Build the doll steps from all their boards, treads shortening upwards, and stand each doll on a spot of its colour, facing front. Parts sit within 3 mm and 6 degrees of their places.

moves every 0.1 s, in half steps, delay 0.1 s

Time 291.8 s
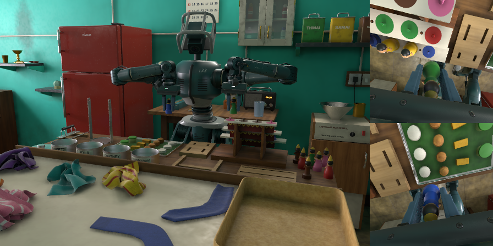C513 R483574641500600499406501535034e414534673 L561570615500600501406500534034e628528642

B500539500
B500539500
B500538500
B500538500
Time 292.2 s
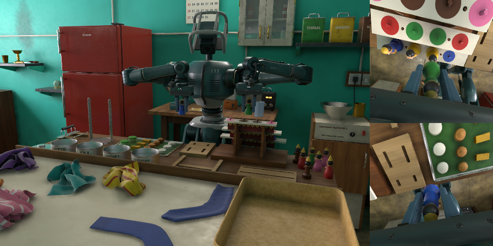C513 R500574636500600499406501535034e431534667 L578570610501600501406500534034e645528636

B500538500
B500537500
B500536500
B500536500
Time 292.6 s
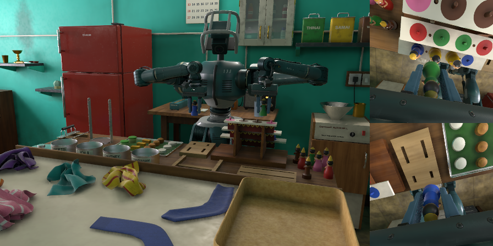C513 R515574630500600499406501535034e446534661 L594570604500600501406500534034e660528631

B500535500
B500533500
R498500500 B500532500
B500530500
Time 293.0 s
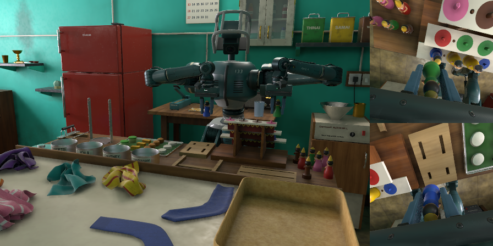C513 R530574625500600499406501535034e461534656 L608570599500600501406500534034e675528625

B500529500
B500528500
B500527500
B500526500
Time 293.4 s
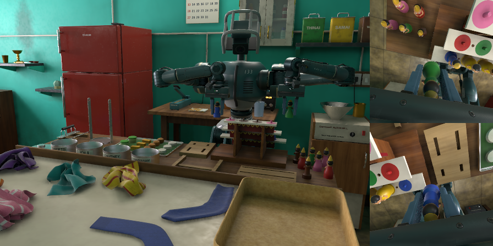C513 R542574621500600499406501535034e473534652 L620570595500600501406500534034e687528621

B500524500
B500522500
B500520500
B500518500
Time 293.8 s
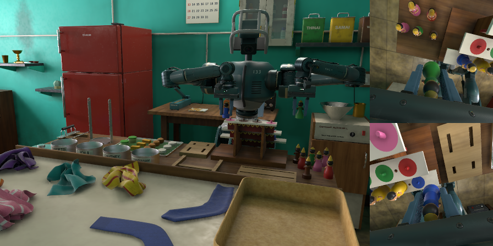C513 R551574617500600499406501535034e483534648 L630570591500600501406500534034e698528617

B500517500
B500515500
B500513500
B500511500
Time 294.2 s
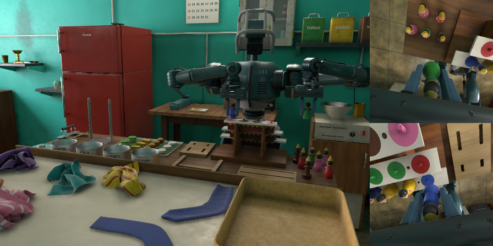C513 R558574615500600499406501535034e491534646 L637570589500600501406500534034e705528615

B500509500
B500507500
B500505500
B500504500
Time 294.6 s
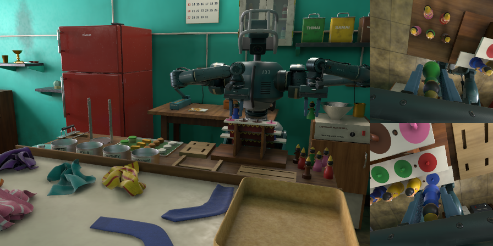C513 R562574613500600499406501535034e494534644 L640570587500600501406500534034e709528614

hold
hold
hold
R498516502
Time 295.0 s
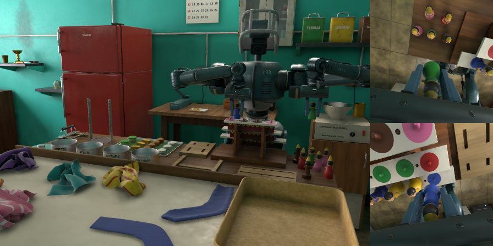C513 R562574613500600499406501535034e495534644 L641570587500600501406500534034e710528613

R497534503
R493556504
R493568506500498500500
R493562506
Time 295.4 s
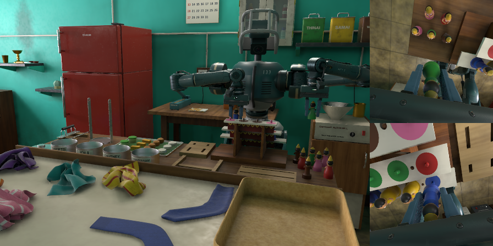C513 R561583614500600499406501535034e494538645 L641570587500600501406500534034e709528613

R495542505
R498520502
hold
R500500500
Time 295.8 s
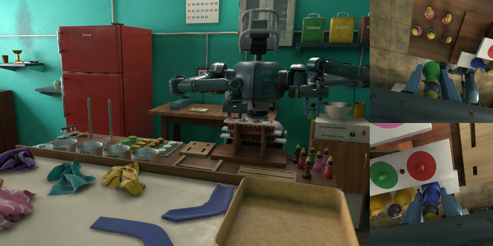C513 R561591615500600499406501534034e493543646 L641570587501600501406500534034e710528613

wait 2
R500502498
R500504498
R502506500
R502510500498500498500
R500512500
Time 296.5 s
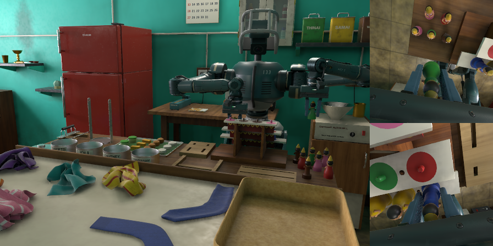C513 R561592614500600499406501534034e493544646 L641570587501600501406500534034e709528613

R498512500500500500500
R500510500
R500510500
R500510500
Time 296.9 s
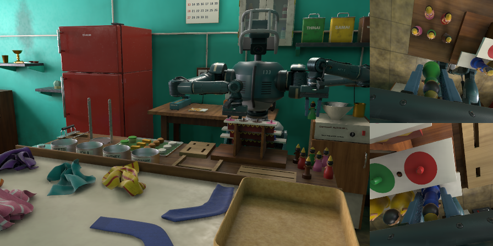C513 R561594614501600499406501534034e493545647 L641570587501600501406500534034e709528613

hold
R500500500
hold
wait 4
R500500500500500500510
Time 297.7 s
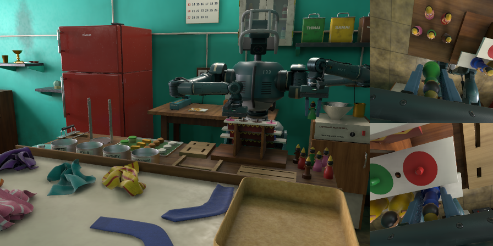C513 R561595614501600499406501534034e493546647 L641570587501600501406500534034e710528613

R500500500500500500508
hold
hold
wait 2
R500484500
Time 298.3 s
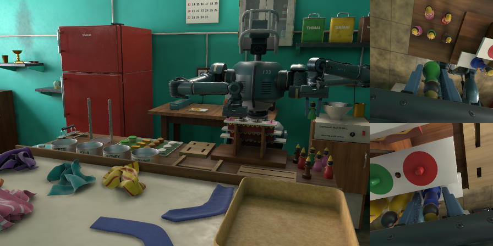C513 R561595614501600499406501534042e493546647 L641570587501600501406500534034e709528613

R500464500 L498500500
R500438500 L486502501
R498420500 L470504503
R488412503 L448506505
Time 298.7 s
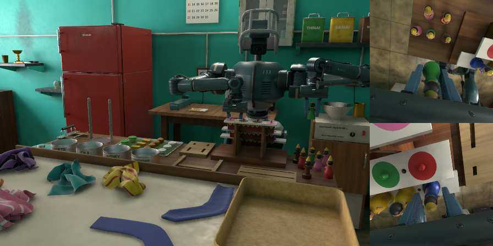C513 R561587614501600498406501534042e493542646 L639570587501600501406500534034e709528612

R477414509e487442515 L426510508
R453436521e469444537 L412512509
R431460532e448470561 L406512509
R414482539e441496575 L402512509
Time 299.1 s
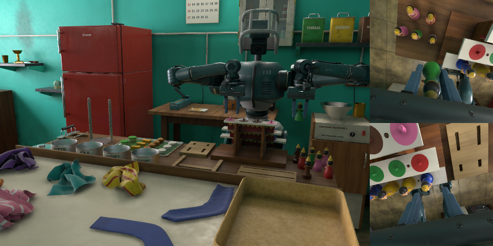C513 R555570617501600498406501534042e489530650 L625572589501600501406501534034e697525603

R407494543e439504587 L402514509
R406502545502502502500 L404514509
R406502545 L406514509
R406502545 L412518509
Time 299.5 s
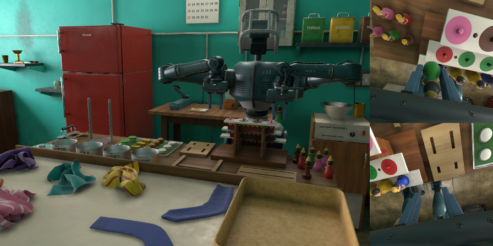C513 R536568626501600499406501534042e476531669 L603575590501600501406501534034e678523593

R405502543 L422518507e425498486
R411502542 L442514505e443496492
R420502538 L464510504500498502500
R439502528 L484506501
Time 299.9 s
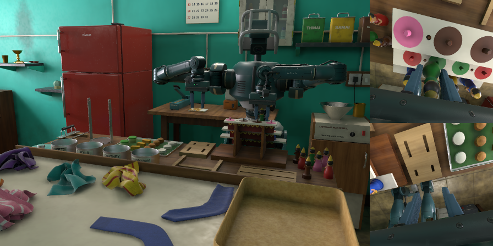C513 R515568636501600499406501534042e468534691 L586579592501600501406501534034e661523590

R459502519 L496502499500500500500
R481500508
R494500501
hold
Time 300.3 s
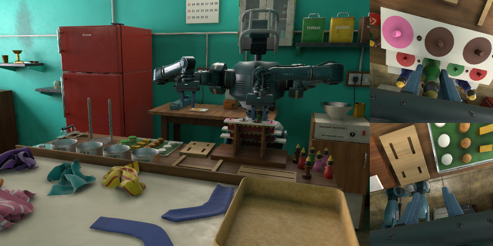C513 R505569640500600499406501534042e467535702 L584579592501600501406500533034e659523589

hold
hold
L500502498
L499504494502500498500
L499508496
